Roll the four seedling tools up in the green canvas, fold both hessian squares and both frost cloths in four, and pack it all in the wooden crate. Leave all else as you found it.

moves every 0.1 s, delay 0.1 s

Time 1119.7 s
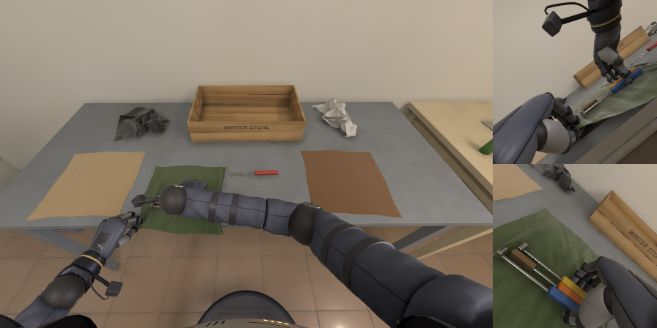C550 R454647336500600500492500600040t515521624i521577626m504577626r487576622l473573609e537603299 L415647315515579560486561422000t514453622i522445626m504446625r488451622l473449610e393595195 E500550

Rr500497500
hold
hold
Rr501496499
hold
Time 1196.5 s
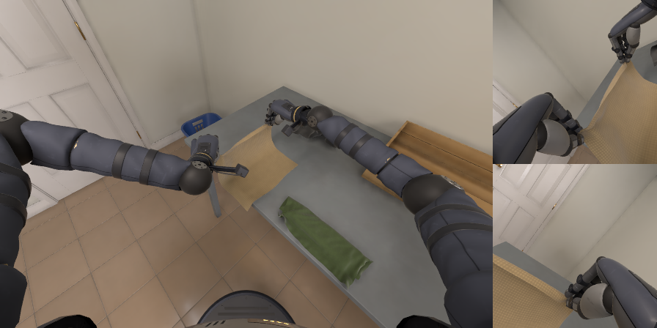C550 R522613405469587539446450568000t514538625i522548625m503550626r487547622l473549609e596584304 L476613361498588547503547412000t514463625i518449626m504452626r488453622l472451610e403550311 E500550

R512506486 L511507486501501500500
R518510481501500501500e521503483 L517511480
R521513478502500502500 L520514477502500500500
R521517477 L519516477502500500500e523518509
R519518478501500501500 L518517479502500500500e524518508
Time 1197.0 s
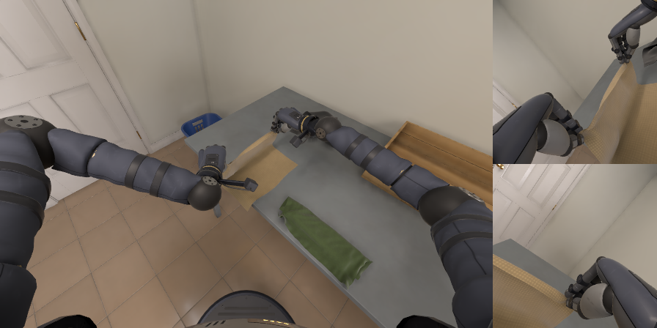C550 R530619396468585541447448567000t514538625i522548625m503550626r487547622l473549609e606587295 L484619352499587549502549413000t514463625i518449626m504452626r488453622l472451610e412559315 E500550

R518519480502500502500 L517519481503500500500e525522506
R517521482503500502500 L516521482503499500500e524525504
R516522483502500502500 L515522483503499500500e524525502
R514522484502500502500 L514523484503499501500e523524501
R512520487502500501500e505513483 L511521486503500500500e520521498
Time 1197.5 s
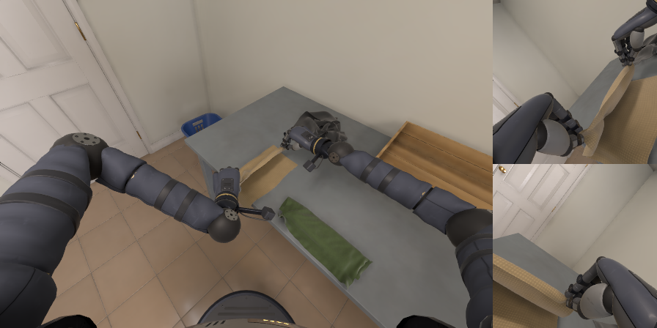C550 R539630386465582544449443565000t514538625i522548625m503550626r487547622l473549609e615588286 L493630342498584554503554416000t514463625i518449626m504452626r488453622l472451610e426572317 E500550

R511518489502500501500e496531475 L509518489503500500500
R510518489502500502500e491533474 L508517490502499500500e513522495
R510518490503500502500e489531476 L508518490502499501500e508527491
R508517492 L507518492503499501500e505529488
R507515493502500501500 L506516493e502527487
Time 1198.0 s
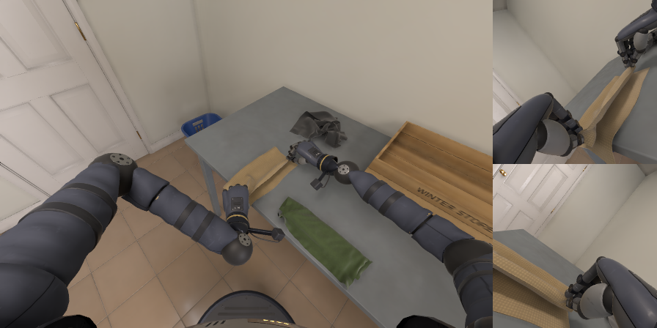C550 R545641380462579548451439562000t514538625i522548625m503550626r487547622l473549609e611604273 L498641336497582558504558419000t514463625i518449626m504452626r488453622l472451610e432585313 E500550

R505512495502500501500 L504512495502500500500e500521489
R503509497 L502509497e499515492
R502505499501500500500 L501505499501500500500e499509495
L499502500
R501501500500500500500
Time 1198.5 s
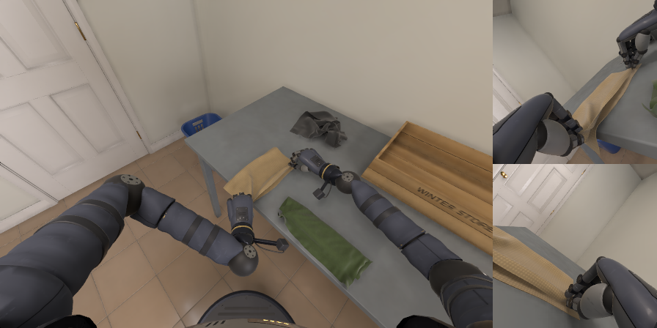C550 R547645378461578550452437561000t514538625i522548625m503550627r487547622l473549609e607609269 L500645334496580560505560420000t514463625i518449626m504452626r488453622l472451610e433592309 E500550

hold
hold
R501503500 L500502500
R501504499 L501506499e498507495
R501504498t503522492i497490496m502494496r500501500l500501500 L501507499t503479492i501512495m500505497r500499500l500499500e497510493
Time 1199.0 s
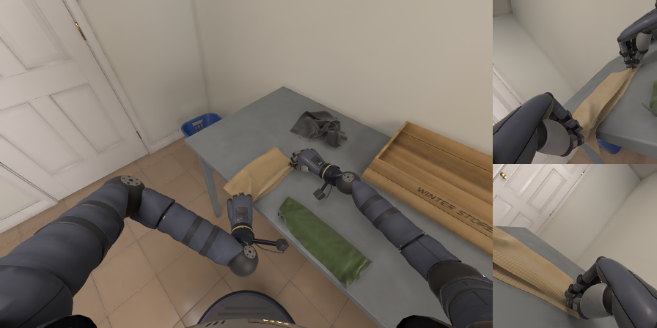C550 R547645378461577550452437561000t513538625i522548625m503550627r487547622l473549609e607610268 L500646334496580560505560420000t514463625i518449626m504452626r488453622l472451610e432594308 E500550

R501504499t503515495i498496498m501496497r500502500l499503500 L500504499t502485495i502507497m500501498r500497500l500498500e496508494
R500503501t502500499i500508501m501506499r500508500l499510500 Lt501499499i502495500m500490500r500490500l500491500e496507494
R498500502t502497499i501510501m500506499r500507500 L499501500t501501499i501494500m500491500l500492500
R497498502t503497499i500513501m500508499r501508500l500507500 L499500499t500503499i500492499m500490500r500492500l500492500e497504496
R498497502t501493500i500511498m500507500r500506500l500506500 Lt500506500i500491499m500493500r500494500
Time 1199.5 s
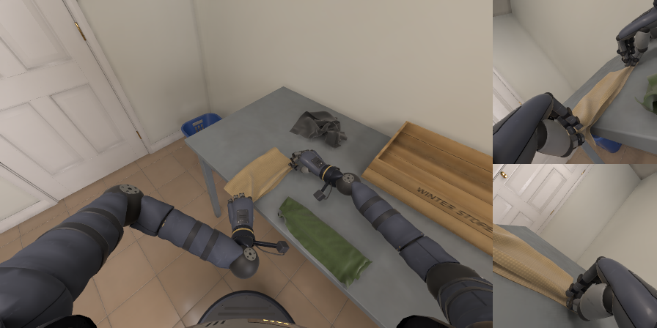C550 R547646378461578549452437561001t514538624i521553626m504555626r487553622l472557609e606610268 L501648334496580560505560420003t515463624i521445626m504445625r488445622l472444610e431597306 E500550

R500496500i500507499m500506500r500509500l500507500 L500498498t500507500i500492499m500493500r500492500l500493500
R502495498t500494500i500505500m500505500l500505500 L501496495t500506500i500495500r500493500l500493500e498505497
R507494493t500492500i500506501m500507500r500510500l500509500 L501490489t500507500i500494500m500493500r500491500l500490500e495510492
R513493486t500496500i500503500m500504500r500504500l500504500 L500484483t500504500i500497501m500496500r500496500l501495500e493514487
R510490483t500494500i500505500m500506500r500506500l500507500 L495485484499502500500t500507500i500494500m500493500r500493500l501492500e485511486
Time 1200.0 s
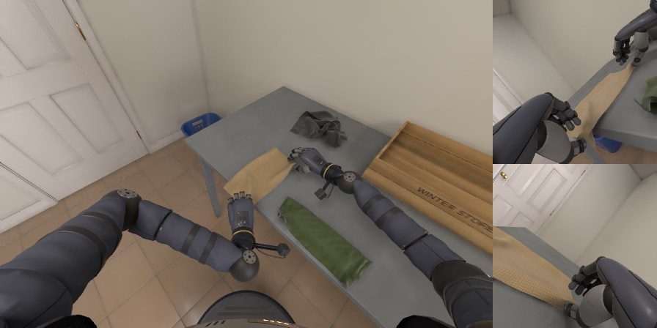C550 R548644377461578549452437561021t515529624i521566625m504565625r487565622l472567609e609608267 L501645331496580560504560420023t515472624i521434625m504434625r488434622l472433610e429599303 E500550

R503486485500502500500t500499500i500501500m500501500r500501500l500501500 L488492490496505500500t500502500i500499500m500498500r500499500l500498500e473504488
R496486489500503500500t500496500i500504500m500504500r500504500l500504500 L484497498494507500500t500505500i500495500m500495500r500495500l500495499e467495492
R494488491500502500500 L484499502494508500500
R491489492500501500500 L486499503494508500500l500497500
R493489491500502500500t500498500i500502500m500502500r500502500l500502500 L487499503494509501500t500503500i500498500m500498500r500498500l500498500
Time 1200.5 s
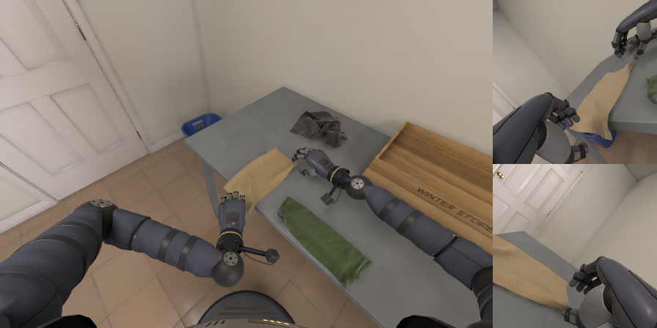C550 R549637369463578551454437562034t515523624i521571625m504571625r487572622l472574609e622594267 L494641326502585553495553415037t515479624i521427625m504426625r488426622l473425609e413598298 E500550

R495488488500504500500i500501500m500501500 L483498505493511501500
R493488484499505500500t500498500i500501500m500501500r500502500l500502500 L478499507491513501500t500503500i500498500m500498500r500498500l500498500e460466497
R488488481498506500500i500501500m500501500 L477499508490515501500l500498500e459460495
R485489480499506499500t500498500i500502500m500502500r500502500l500502500 L478498509491516501500t500502500i500498500m500498500r500498500l500497500e462461491
R483493478499506499500 L480499511494516502500r500498500e467466488
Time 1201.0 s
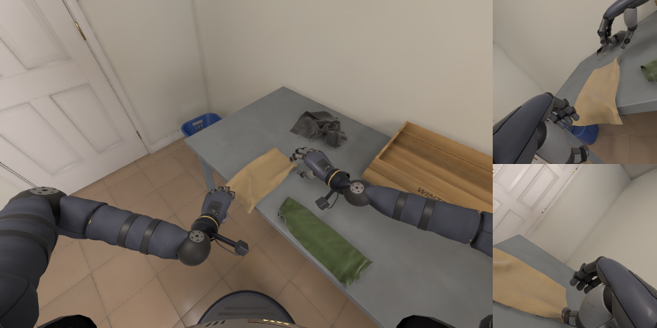C550 R545631363467578553459437566037t515521624i521573625m504573625r487574622l472576609e628578273 L485641329510592539475540412043t515482624i521424625m504424625r488424622l472422609e397584297 E500550

R480496475499506500500t500497500i500503500m500503500r500503500l500503500 L482499512497516502500t500502500i500498500m500498500r500497500l500498500e474471487
R473498471500506500500 L484501514500515501500i500498500r500498500e479476488
R467501467500507500500t501497500i500503500m500503500r500503500l500503500 L486502516501515500500t500503500i500498500m500498500r500498500l500498500
R463502466500507500500t501497500 L488503516502516499500t500502500i500498500
R462503466500507500500t500497500i500503500m500503500r500503500l500503500 L489504516502516498500t500502500i500498500m500498500r500498500l500498500
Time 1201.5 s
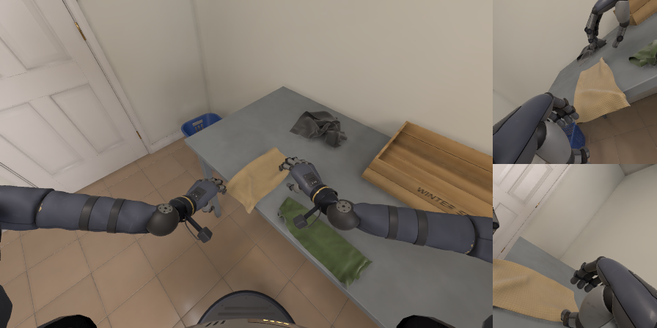C550 R532629348474579556467438572044t515517624i521577625m504577625r487578622l472580610e625581277 L476641336517594531449535422048t515485624i521422625m504422625r487421622l472419609e383569291 E500550

R461503466500507500500t500497500e469532517 L491506515502515497500
R461503468500506500500t500497500i500503500m500503500r500503500l500503500e464535515 L493506514502514496500t500502500i500498500m500498500r500498500l500498500
R465504473500506499500e463535510 L495507512502512496500
R470505478500506499500t500497500i500503500m500503500r500503500l500502500 L498507509502510496500t500503500i500497500m500497500r500498500l500498500
R475508483500505500500l500502500 L502507506503508495500i500498500m500498500
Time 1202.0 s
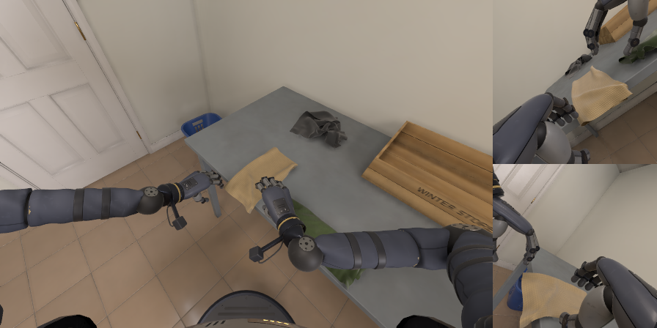C550 R510630329483579559477438575053t515513624i521581625m504581625r487582622l472584610e604602284 L472645345532591528431542441054t515488624i521419625m504419625r487418622l472416609e379573283 E500550

R479512488500504500500t500497500i500503500m500502500r500502500l500502500 L502507503503506495500t501503500i500498500m500497500r500497500l500498500
R482519491500503500500m500502500r500502500l500502500 L503508502503505494500i500498500l500498500
R483527493500503500500t500497500i500502500m500503500r500503500l500502500 L502509502504504494500t500502500i500497500m500498500r500497500l500497500
R486530496500503500500i500502500 L501510501504502495500i500498500l500499500e511540472
R489529499l500501500 L500508502504501495500t500502500m500498500l500499500e513536474
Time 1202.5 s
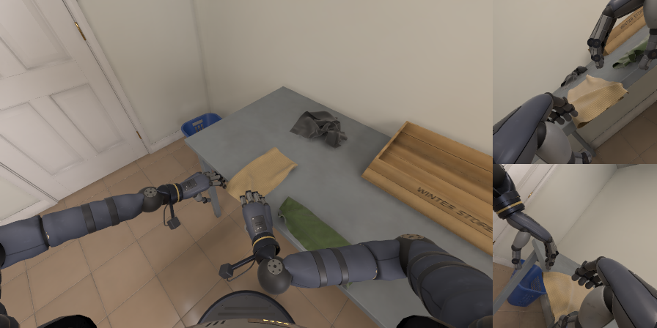C550 R500639323487579560482438577060t515509624i521584625m504585625r487585622l472588609e592612282 L473649346542586528429551451061t515491624i521415625m504415625r487415622l472412609e381589273 E500550

R492524500500501500500 L500507501504501495500i500499500e511527480
R496517501 L501505500503500496500e508517487
R498509501 Le505509494
hold
R500500500
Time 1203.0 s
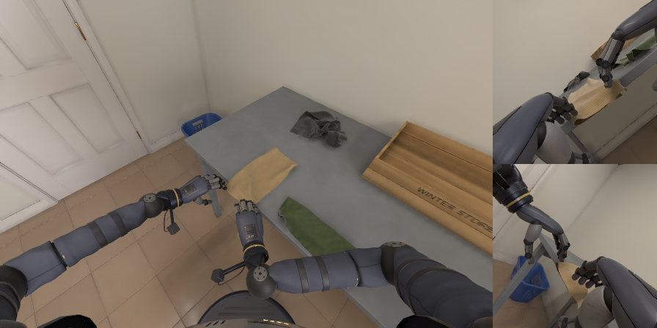C550 R497651323488579561484438577062t515508624i521586625m504586625r487586622l472589609e587616280 L474652347549581532433559455064t515493624i521414625m504414625r487414622l472411609e386602264 E500550

L500500500
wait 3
R500499500
hold
hold
R507500505501498501500 L503500501502500498500
R515499510502496501500l500499500 L506500503504499495500t500498500l501501500
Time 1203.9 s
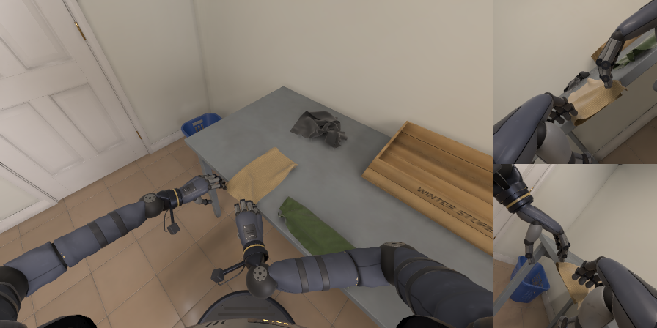C550 R498650324487578561483438577062t515508624i521586625m504586625r487586622l472589609e589615280 L474652347550580533433560456064t515493624i521414625m504413625r487414622l472411609e387603263 E500550

R521499514503494501500e526481506 L509501504504499493500t500499500i500501500m500501500
R523499517504492501500t500501500i500499500m500499500r500499500l500501499 L511501505505498493500t500499500i500500499m501500500r500501500l500501500
R520500517503493501500l500500499 L511502506505498494500t500494500i500503500m500502500
R515500514502495501500r500498500l500498500 L511502506504499495500t500499500i500501500m500501500r500502500l500501500
R507500511t500507500i500497500m500498500 L512500507502499497500i500501500m500502500
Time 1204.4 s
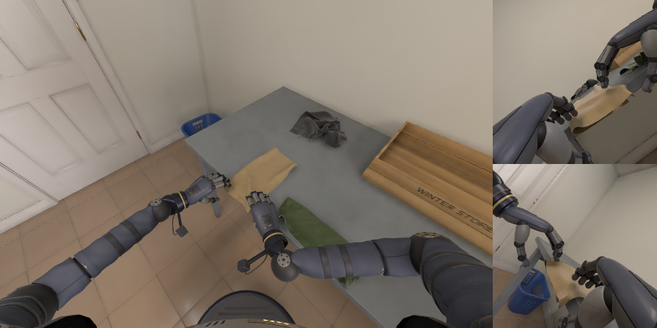C550 R507650332479575563476434571061t515508624i521585625m504585625r487586622l472588609e600607282 L479653350557571541442570459059t515489624i521415625m504415625r487414622l472413609e396613258 E500550

R500500510t500503500m500497500r500497500l500497500 L513500508t500501500m500501500r500502500l500501500
R492500512t500506500i500497500 L514499510i500501500m500502500l500501500
R487500516t500501500i500497500m500497500r500497500l500497500 L514500511m500501500r500502500l500502500
R485500516t500505500i500497500 L513500510t500494500i500504500m500502500
R486501513t500502500i500497500m500497500r500497500l500497500 L511500508t500497500m500503500r500503500l500503500
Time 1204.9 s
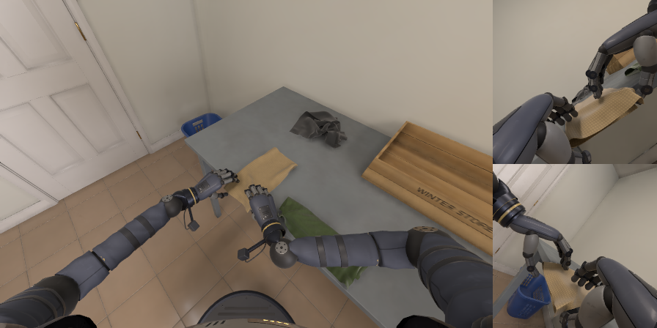C550 R504650339478574563476433570051t515514624i521581625m504581625r487582622l472583609e599605285 L487652355558570542443572460058t515490624i521417625m504417625r487417622l473415609e402616262 E500550

R491501508t500503500m500499500r500494500l500494500 L506500505t500494500i500503500l500502500
R496499503t500509499i500495499m500497499r500493500l500494500 L502498502t500498500i500503500m500503500r500503500l500503500
R499498499t500500501i500499500m500499500 L500497499t500497500m500501500r500506500l500505500
R501496498t500506500i500496500m500497500r500496500l500497500 L499495498t500490499i500506500m500504499r500506500l500506500
R501496497t501513497i500492499m500494499r500497500l500497500 L498494498t501482497i500510499m500506499r500505500
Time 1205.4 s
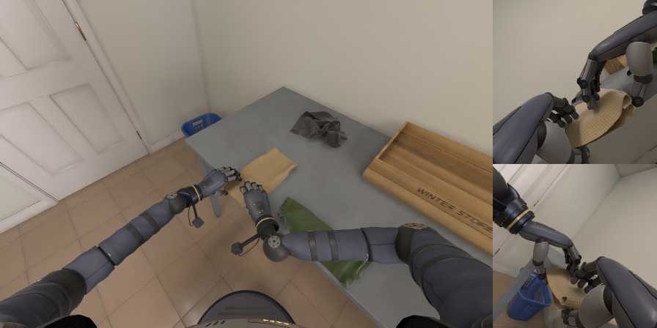C550 R501650342478574563476433570043t515520624i521577625m504578625r487574622l473576609e594606287 L489652357558570542443572460047t515483624i521422625m504420625r488423622l473421609e404616265 E500550

R501496497t501520495i499489498m500493499r500497500l500497500 L498494499t501481496i500511499m500507499r500504500l500504500
R501497496t501516496i499490499m500493499r500496500l500496500 L498495499t501485496i500510498m500507499r500505500l500505500
R501497496t501510497i500493499m500494499r500495500l500495500 L498495498t501491498i500508499m500507499r500506500l500506500
R500498497t500506499i500494499m500494499r500495500l500495500 L498496498t500497500i500504500m500505500r500506500l500506500
R500499497i500495500m500495500r500495500l500495500 L497499499i500502500m500504500r500505500l500505500
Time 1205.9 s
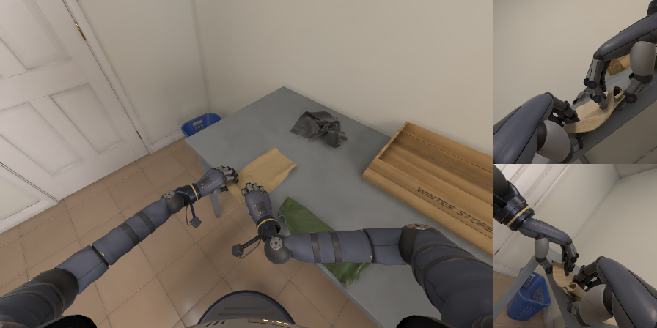C550 R501648340478574563476433570007t517542619i521562623m504567623r487567622l473569609e596606287 L488649356558570542443572460011t517460620i521438624m504432624r488432622l472430609e401614265 E500550

R500500497t500503500i500496500m500496500r500496500l500496500 L497500499t500498500i500503500m500503500r500505500l500504500
Rt500504499i500496499m500496500r500496500l500496500 L498500499t500496499i500504499m500504499r500504500l500504500
R501500498t500505499i500495499m500496500r500496500l500496500 L498500499t500494499i500504499
R501500497 L498500498t500494498i500504499m500504500r500502500l500503500
Rt500505499i500494499m500497500r500497500l500497500 L498500498t500494498i500504499r500502500
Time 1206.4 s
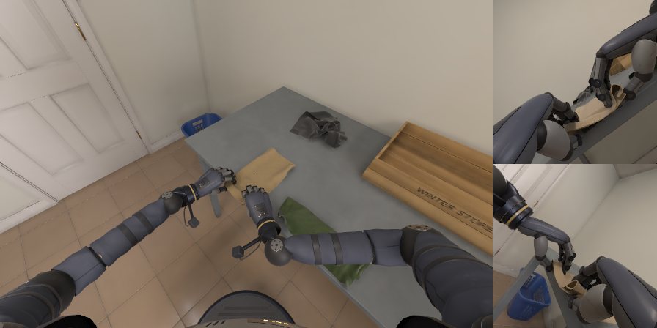C550 R501648339478574563476433570001t516545620i521559624m504561624r487561622l473563609e596606286 L487649355558570542443572460003t517457620i521441623m504437623r488438622l472436609e400614264 E500550

R500501498t500506498i500493498r500497500l500497500 L498500499i499505499m500503500r500502500l500502500
Rm500497500l500497500 L498500500t500494498i499506499m500503500r500502500l500502500
Rt500507498i500492498r500497500l500497500 Lr500502500l500502500
R501500499m500497499 L499500500t500493497i500507498m500503499r500502500l500502500
Rt500508497i499491497e501497503 Lt500492497m500503499r500502500l500502500
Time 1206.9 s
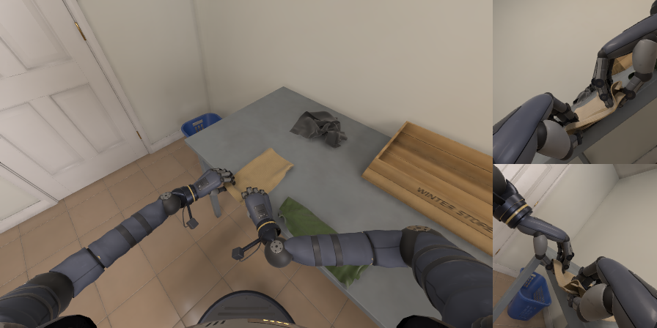C550 R502648338478574563476433570000t517545621i521559625m504558624r487556622l473558609e596606286 L486649355558570542443572460002t517457621i521441624m504440624r488441622l472440609e400614263 E500550

Rt500509497i499490497m501497500r500498500l500498500 Li500507498r500502500
R500500500m501497500
Lt500491497i500508498m500503499l500501500
Rt500510496i499488497m500496499r500498500l500498500 Lr500501500
Ri499488496 Lm500504499
Lt500490496i499509497r500501500l500501500
Rt501512495i500488496m500496498r500499499l500499500 Lr500501500
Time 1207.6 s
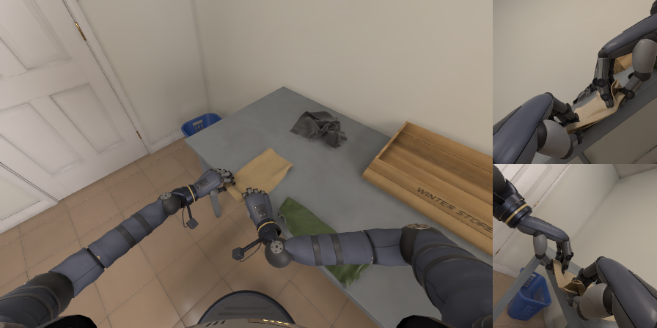C550 R502648338478574563476433570000t517545622i521559626m504556625r487552621l473554609e596606287 L486649355558570542443572460001t517457621i521442625m504441624r488444622l472442609e400614263 E500550

Ll501501500
Rr500499500 Lr500501500
Rl500499500 Lt500489496
Lm501504499
Ll500501500
Li499510497r500501500
Lm500505498e497497503
Le493492508
L500500500500500499500t500488495i500510496l500501500e491489510
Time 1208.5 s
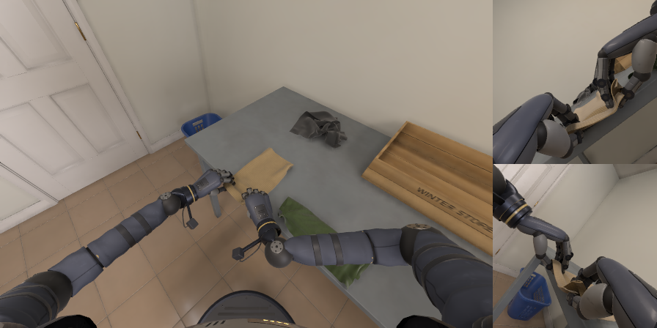C550 R502648338478574563476433570000t517545622i522559626m504556624r487552622l473553609e596606287 L486649355558570542443572460001t517457622i521442625m504441625r488446622l473444609e398613265 E500550

Le491489510
Le492490510
Le493490510
Le494490509
Le495490509
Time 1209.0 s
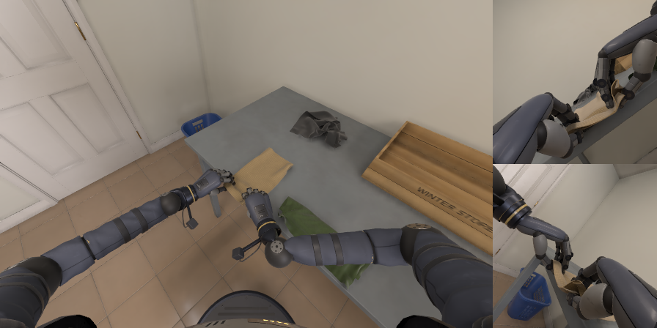C550 R502648338478574563476433570000t517545622i522559626m504555624r487552622l473553609e596606287 L486648355559569542444572460001t517457622i521442625m504441625r488446622l473445609e394607270 E500550

Le495490509
Le496490510
Le496489510
Le496489510
Le496489511
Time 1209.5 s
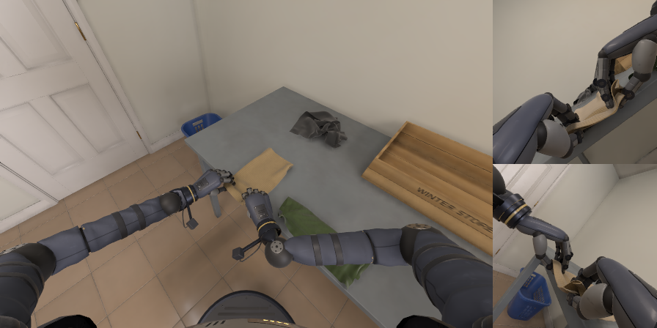C550 R502648338478574563476433570000t517545622i522559626m504555624r487552622l473553609e596606287 L486649354559569542444572460001t517457622i521442625m504441625r488446622l473445609e392602275 E500550

Le497488511
R500499500500499500500 L500498501e497488511
R501494501 L500494502500500501500e496490508
R503487502499499500500 L502487502499500502500e496492504
R506480504499498501500 L505480505498500504500
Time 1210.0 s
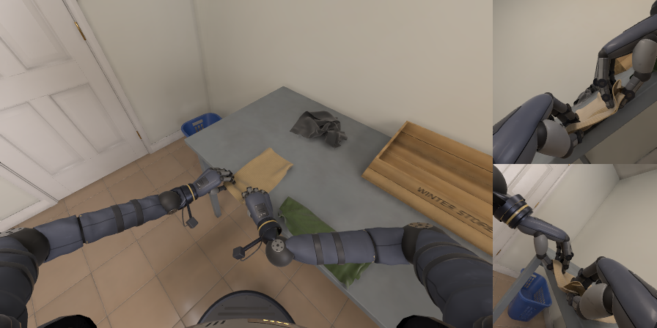C550 R502645339477575562475434570000t517545622i522559626m504555624r487552622l473553609e598604287 L486646355558570541442571459000t517457622i521442625m504442625r488446622l473445609e390595280 E500550

R508477507498497501500 L508475507498500505500
R511476510497497501500 L510474509498499506500
R512475511497497502500 L511475512498499507500
R515474514496496502500 L514474515497500507500
R518473517495496502500 L518472518497500508500
